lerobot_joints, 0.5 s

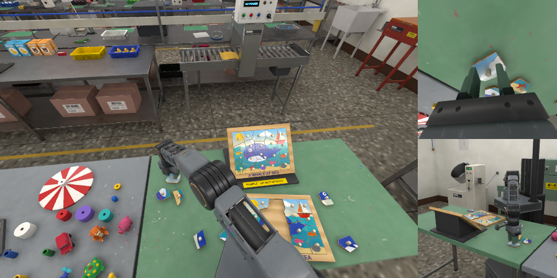R joints -61 71 51 0 57 60, 359 531 38, -1 0 -100, 0 -100 0, 34. Torso joints 548. Base. Camera 13 197 775, 63 26 -74, 38 -92 0
{"j1.pos": -60.5, "j2.pos": 71.4, "j3.pos": 51.5, "j4.pos": 0.4, "j5.pos": 57.3, "j6.pos": 60.3, "grip.pos": 36, "t1.pos": 548.4, "forward.pos": 0.0, "left.pos": 0.0, "turn_left.pos": 0.0}

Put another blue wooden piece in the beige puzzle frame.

{"j1.pos": -60.6, "j2.pos": 72.8, "j3.pos": 51.2, "j4.pos": 0.0, "j5.pos": 55.8, "j6.pos": 60.7, "grip.pos": 21, "t1.pos": 548.4, "forward.pos": 0.0, "left.pos": 0.0, "turn_left.pos": 0.0}
